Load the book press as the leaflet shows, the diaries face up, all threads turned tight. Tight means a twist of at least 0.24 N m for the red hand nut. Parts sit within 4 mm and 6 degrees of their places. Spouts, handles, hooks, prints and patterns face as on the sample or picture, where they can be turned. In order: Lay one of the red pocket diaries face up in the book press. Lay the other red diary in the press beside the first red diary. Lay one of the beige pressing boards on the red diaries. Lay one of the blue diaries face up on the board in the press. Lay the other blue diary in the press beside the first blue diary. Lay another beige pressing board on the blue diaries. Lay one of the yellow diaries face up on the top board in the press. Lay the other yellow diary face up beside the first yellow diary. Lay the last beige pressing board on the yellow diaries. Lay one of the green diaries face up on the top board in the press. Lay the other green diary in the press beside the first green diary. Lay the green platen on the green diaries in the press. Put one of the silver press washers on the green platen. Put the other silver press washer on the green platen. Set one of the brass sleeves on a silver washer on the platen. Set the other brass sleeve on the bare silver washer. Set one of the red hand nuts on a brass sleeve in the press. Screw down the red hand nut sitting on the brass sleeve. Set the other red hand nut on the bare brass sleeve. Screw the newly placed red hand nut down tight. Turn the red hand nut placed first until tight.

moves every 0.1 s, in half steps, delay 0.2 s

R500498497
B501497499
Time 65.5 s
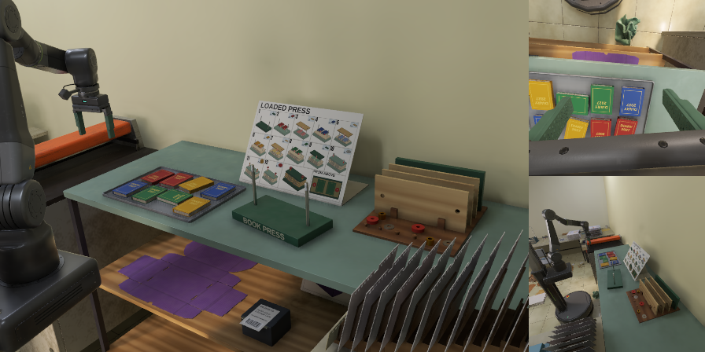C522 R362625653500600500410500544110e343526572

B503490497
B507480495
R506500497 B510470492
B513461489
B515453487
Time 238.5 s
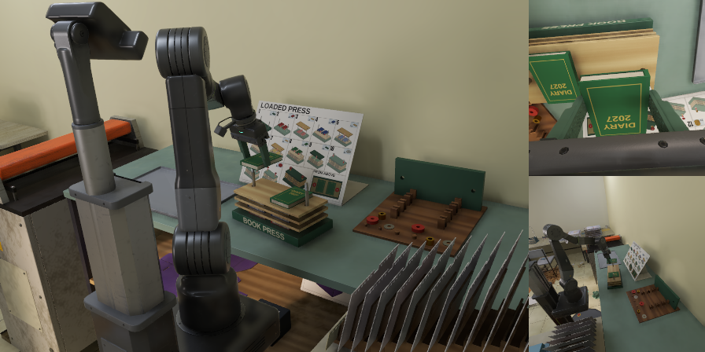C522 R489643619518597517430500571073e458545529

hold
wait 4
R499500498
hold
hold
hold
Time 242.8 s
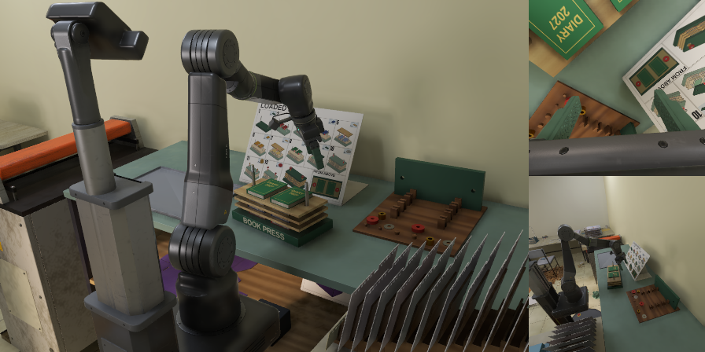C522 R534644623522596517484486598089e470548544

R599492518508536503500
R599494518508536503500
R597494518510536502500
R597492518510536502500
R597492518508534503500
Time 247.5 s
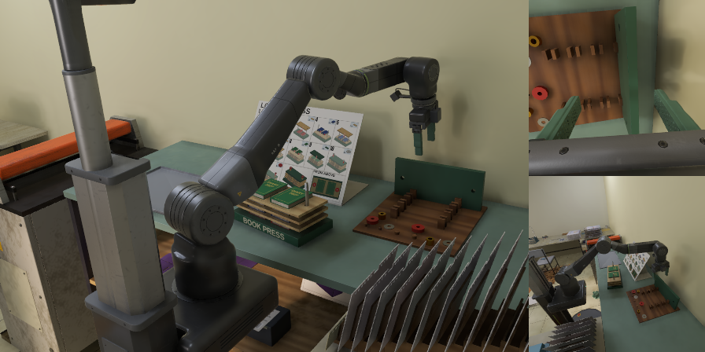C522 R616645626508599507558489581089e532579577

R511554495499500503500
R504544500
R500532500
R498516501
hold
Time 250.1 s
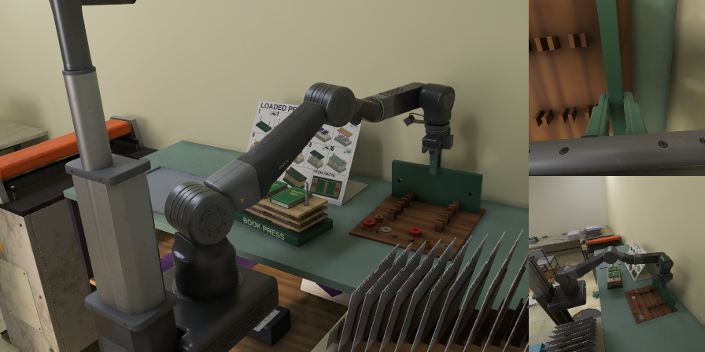C522 R621661625504600506558493581016e537590578

R490440493
R482426491502500499500
R458430480504500500500
R430448469505500502500
R410458463508502503500
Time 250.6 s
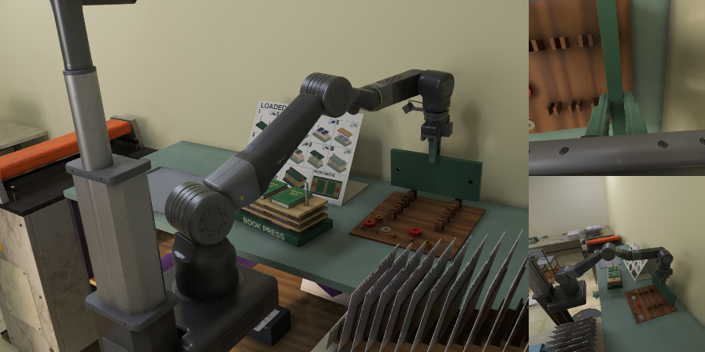C522 R616648623504600508558491581016e532577574

R403466462511504504500
R399468464514504502500
R399470468517506499500
R398472471522510494500
R399476472526512490500
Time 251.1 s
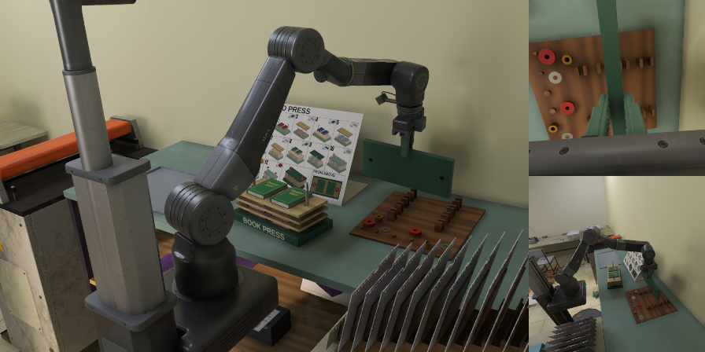C522 R593640614503598518560484578016e516552563

R403478477530514488500
R407482482530514488500
R415484484529516486500
R421484486528516485500
R424486489527516483500
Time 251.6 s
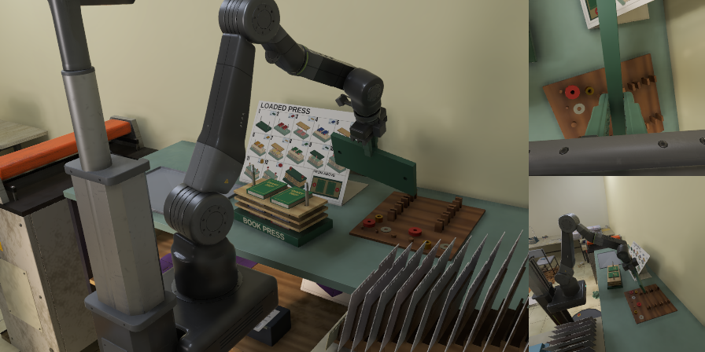C522 R567635608518589542566458562016e492532546

R427488490529516482500
R430490491529516482500
R430490491527516483500
R427490495526516481500
R425492495527514478500
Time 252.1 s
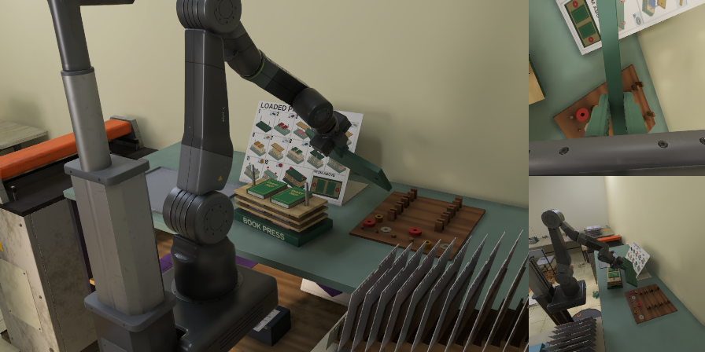C522 R547632605540570559565433536016e473524533

R423492496527512476500
R421494497524512476500
R421496497521508475500
R422498499518506472500
R423500501512504470500
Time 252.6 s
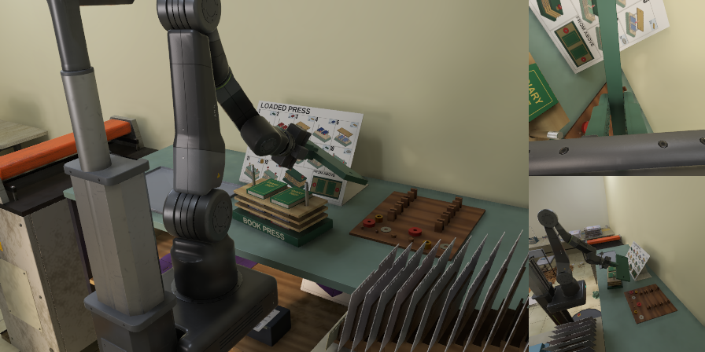C522 R524632603562541567549413508016e463523532

R424502503509500467500
R427502504507498463500
R434502505504498463500
R443502507503498463500
R452502505503496468500
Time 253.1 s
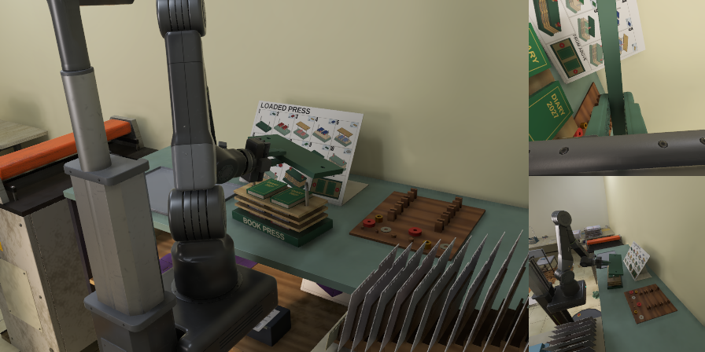C522 R503632604571514568519402501016e453530558

R466500503502496477500
R478500501501498484500
hold
hold
R501496497
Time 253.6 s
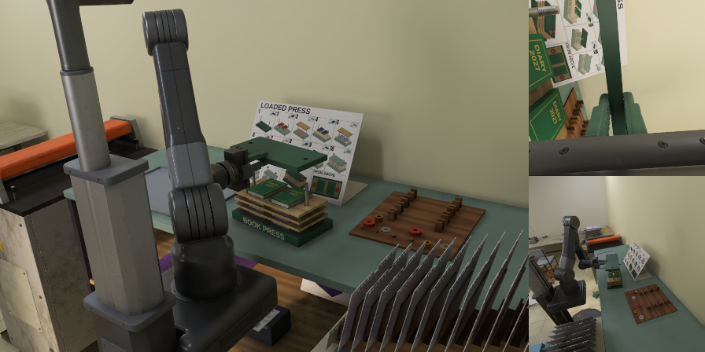C522 R494633605571500570500400500016e442540574

hold
R502498499
R502508499e500514504
R501524497e499530503
R501534497e500538500
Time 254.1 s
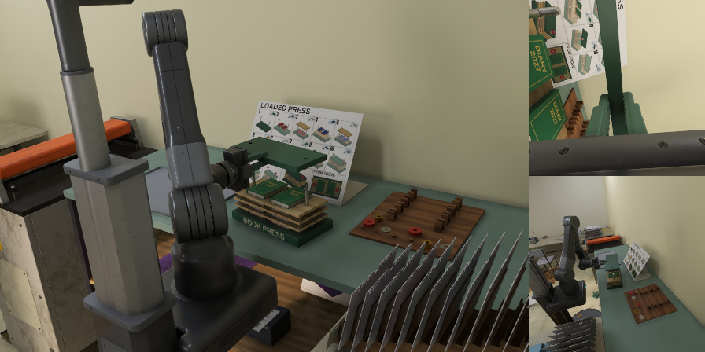C522 R494634605571501570501400500016e442540574

R501532497503500496500e500538500
R502522499e497528504
Re499510503
R501498497
hold
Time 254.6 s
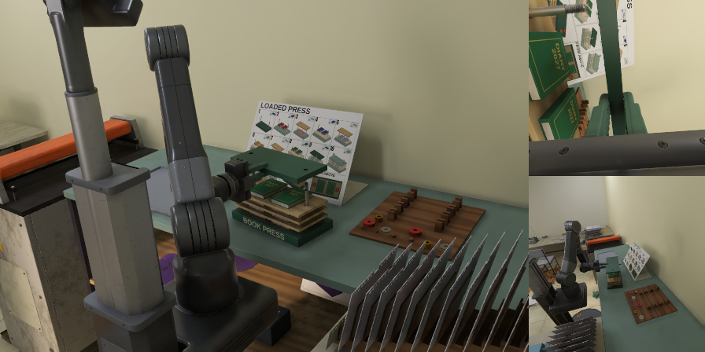C522 R494641605571500570500400500016e442548574

hold
hold
R501500497
R501504497
R501506497
R501506497
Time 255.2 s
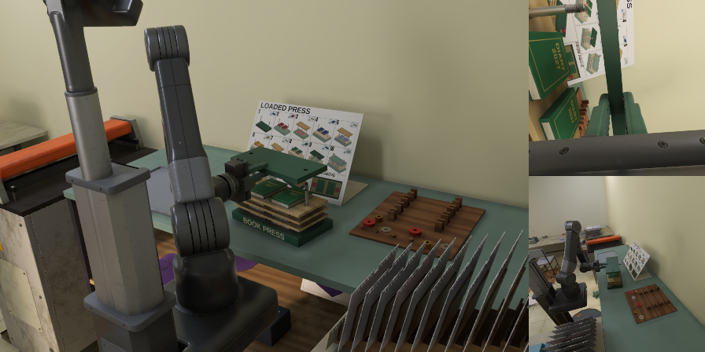C522 R494641604571499570500400500016e441549575

R501506497
R501506497
R501506497
R501508497
R501508497
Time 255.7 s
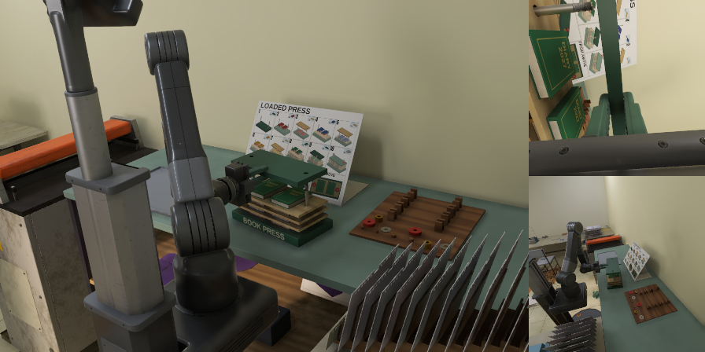C522 R494644604571500570500400500016e440552579

R501508497
R501508497
R502508499
R502506499
R501506497
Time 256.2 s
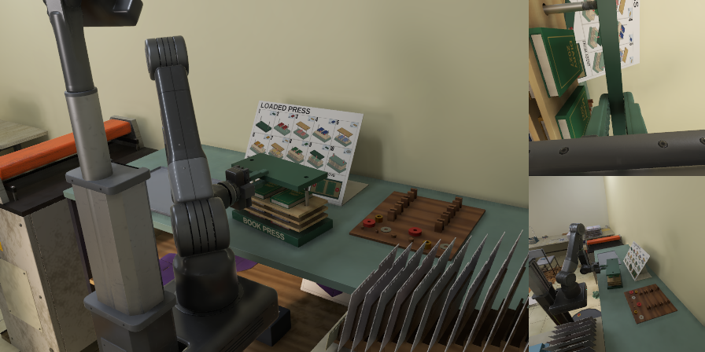C522 R495647604571500570500400500016e439556584

hold
R499500498
hold
hold
hold
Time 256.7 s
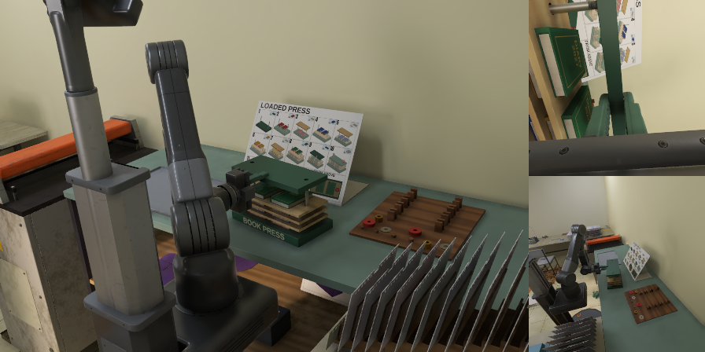C522 R494648604571499570500400500016e438559587

hold
R503498496
R505498497
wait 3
R501512497
R501528497
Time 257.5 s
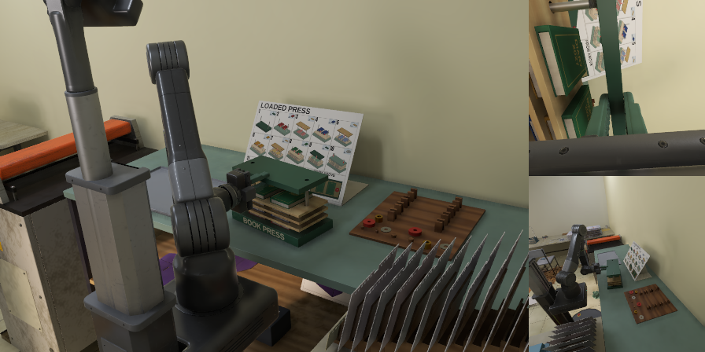C522 R495649604571500570500400500016e438559587

R501538497
R501540497
R502544499
R503530496497500504510
R501514497500500500505
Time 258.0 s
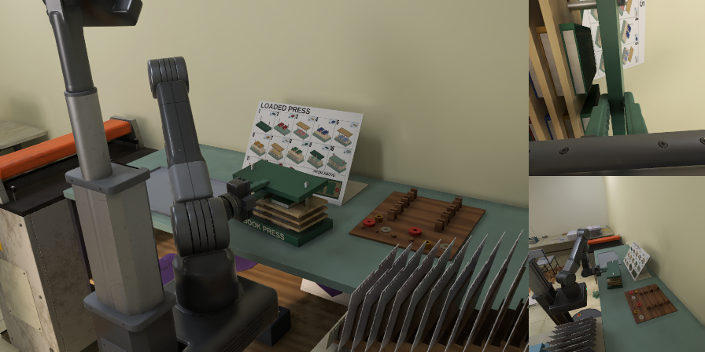C522 R495658604571499570499400499016e435575601

hold
R501500497
R501502497
hold
hold
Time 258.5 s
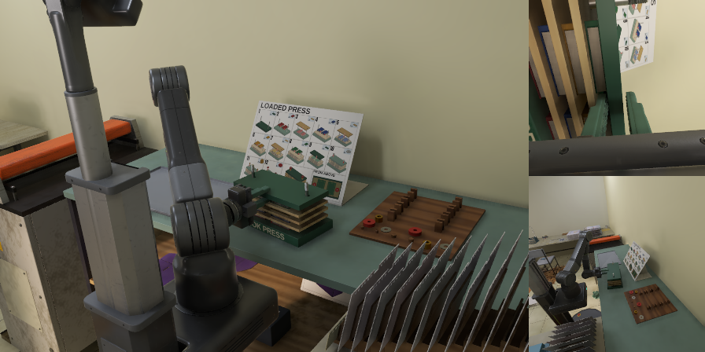C522 R495660604571499570499400500021e434578603

hold
R493498490497500504500
R484498479493500508500
R478492466488500512500
R480488458484500518519
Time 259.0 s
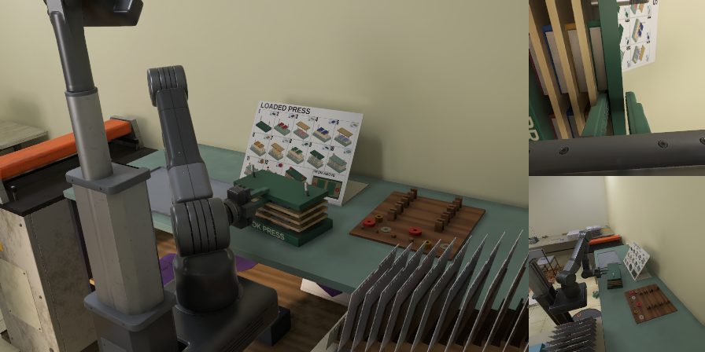C522 R493661602571503570502400502021e431575600

R502482462486500526500
R526478470489500534500
R541476474494502538500
R544474475498502538500
R550472474499500536500
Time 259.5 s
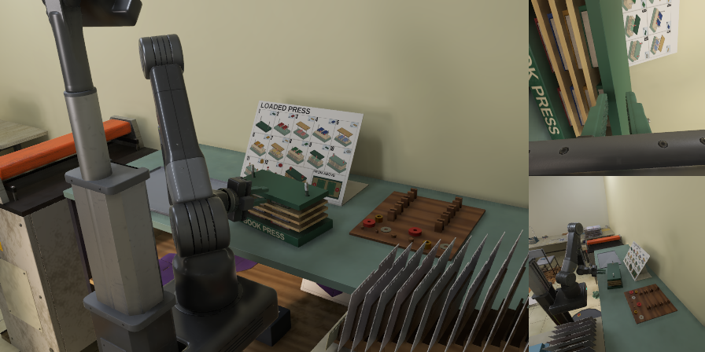C522 R494656594568527569525404513033e436554581

R558470473497500532500
R564470472493500528500
R568472475487496519500
R571478478480494514500
R575486480474492510500
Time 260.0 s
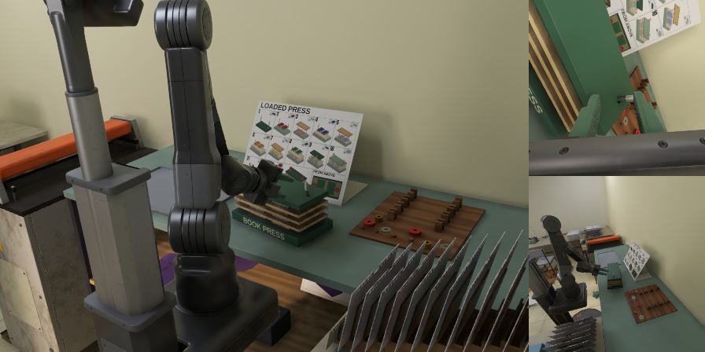C522 R512648586555550567553417518040e459530523

R574496483468488508500
R573504486467486509500
R568510490467486509500
R565514492468484511500
R561520493468484511500
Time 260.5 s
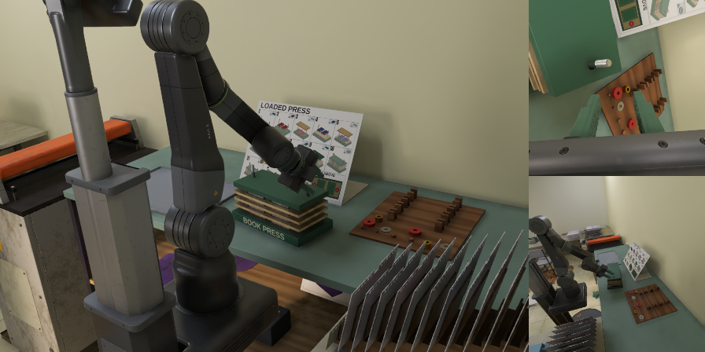C522 R532646582543572555556431547040e459530518

R560522496468484513500
R557524500468482513500
R556526502468482513500
R557530504471482514500
R561534507471482514500
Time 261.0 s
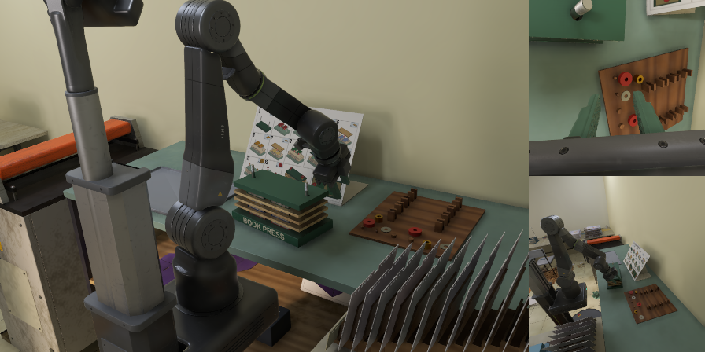C522 R548652582525590536552456573040e476533532

R564540510471482514500
R567546515471482514500
R570554518473482513500
R574560521475484512500
R564564519478488510500
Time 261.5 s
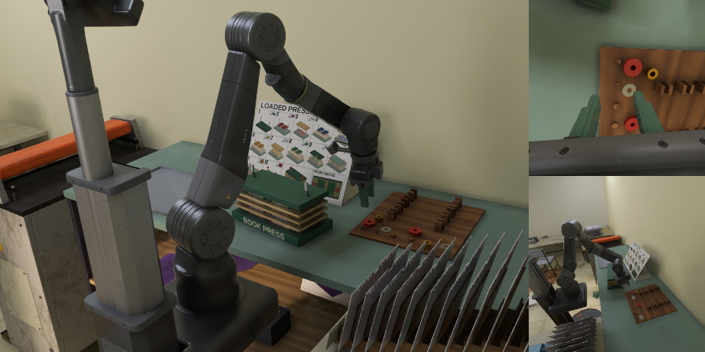C522 R567665585507599512541486590040e500544549

R547562515484492508500
R524548509491496504500
R508534503
R500518500
hold
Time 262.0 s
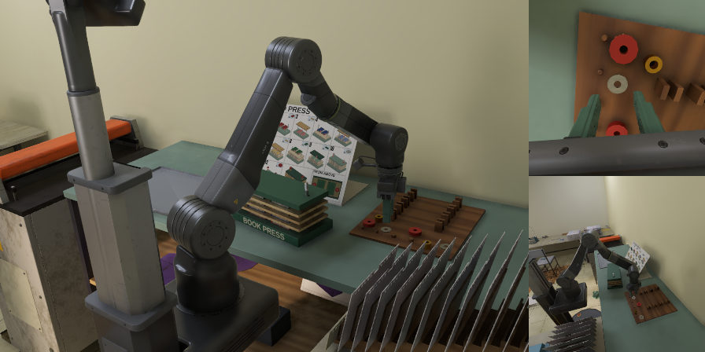C522 R578680588500600499536501593040e515558561

R498498501500500500500
hold
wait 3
R496498500
R494498501
hold
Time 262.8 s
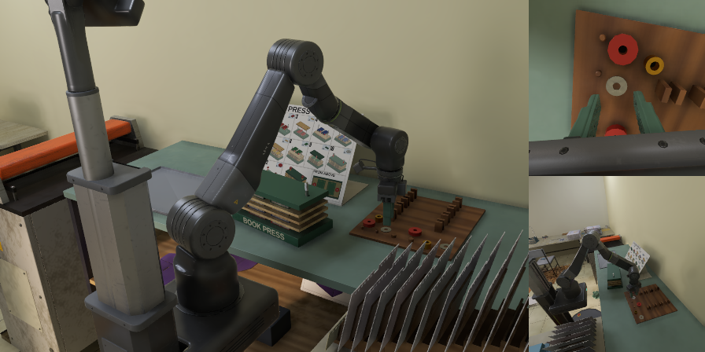C522 R578681589500600500536500593040e516559561

hold
hold
R496508500
R494516501
R496522500
R498524501
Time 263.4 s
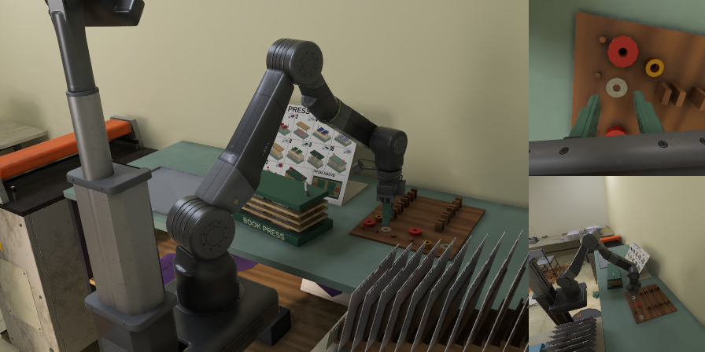C522 R577682589500600500536500593040e516560562

R498522501
R497518499
R497510499
R499502498
R499498498500500500460
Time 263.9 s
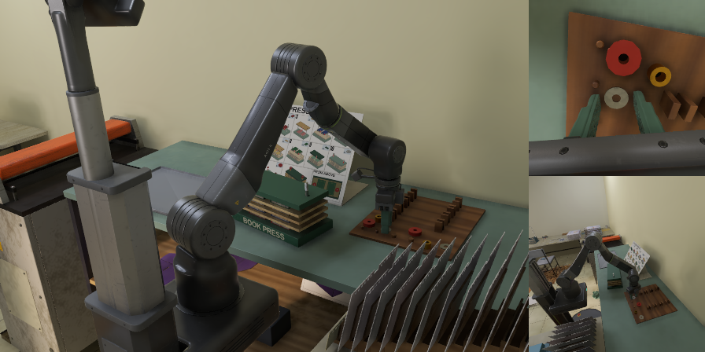C522 R577688589500600499536501593040e518562564

hold
hold
hold
hold
hold
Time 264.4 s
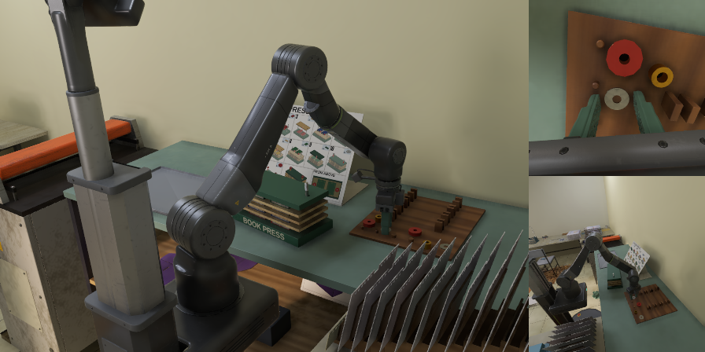C522 R577688589500600499536501593033e518562564

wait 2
R498486501
R496472502
R493450503
R484434508
R463430524
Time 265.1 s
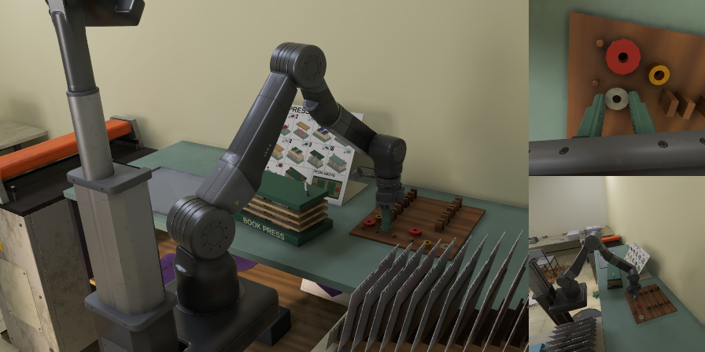C522 R577685589500600500536500593029e517561563

R441436539
R427444547
R422452550
R420454551
R417456548
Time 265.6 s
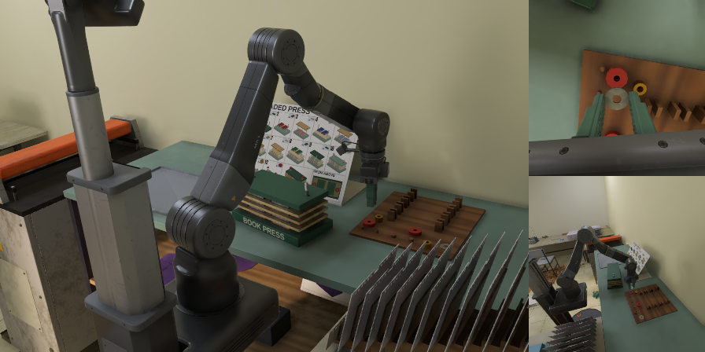C522 R563667599500600499536501593029e500549561

R416458546
R416460546
R415462544
R412464543
R411466542
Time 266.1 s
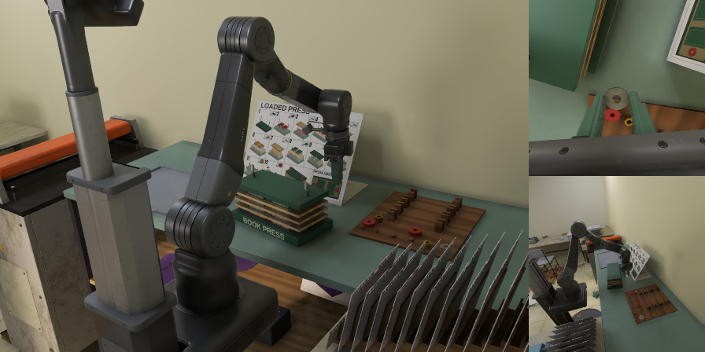C522 R543656611500600499536501593029e488544560

R410468540
R406474535
R404478532
R404482530
R402484526
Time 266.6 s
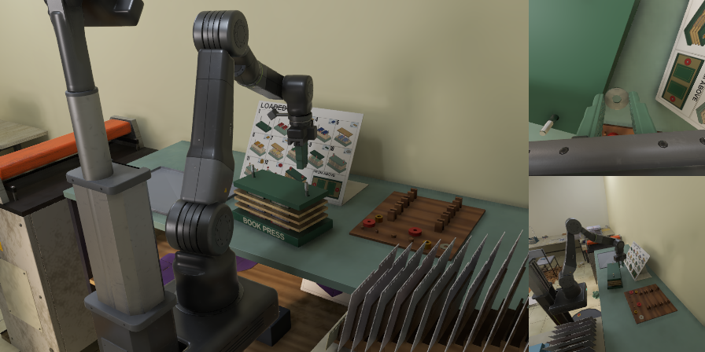C522 R515647624500600499536501593029e472539557

R409490518
R422498512
R444500508
R464500504
R482500500
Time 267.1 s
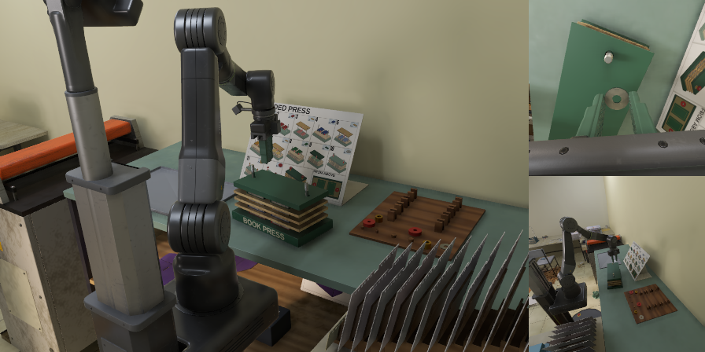C522 R491645630500600499536501593029e463538556

hold
hold
hold
hold
hold
R503498496
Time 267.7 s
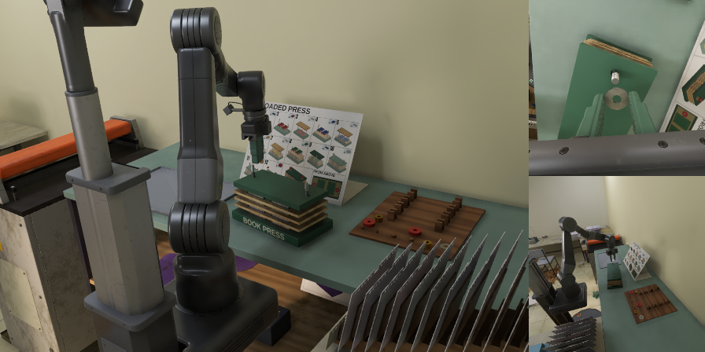C522 R488645630500600499536501593029e462538556

hold
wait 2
R499500498
R497502499
R494504501
R492504502
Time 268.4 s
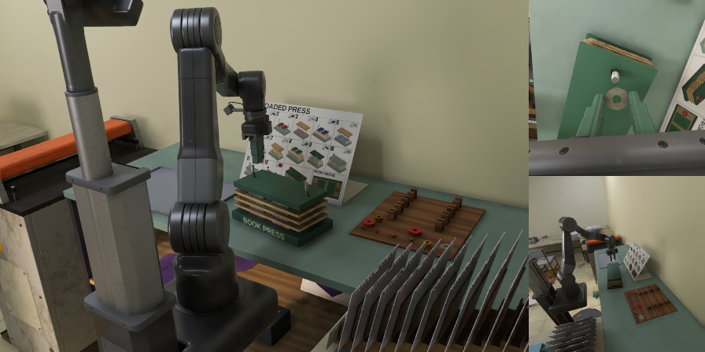C522 R488645630500600499536501593029e462538556

R491504500
R493504499
R494504501
R492504502
R491506500
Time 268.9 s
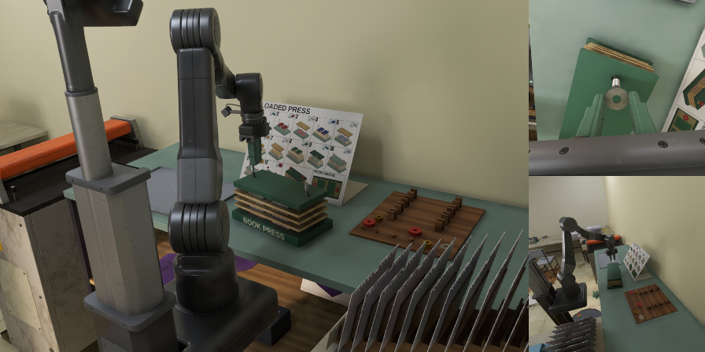C522 R486647631500600499536501593029e462538557

R493506499
R496506500
R497508499
R499510498
R499512498
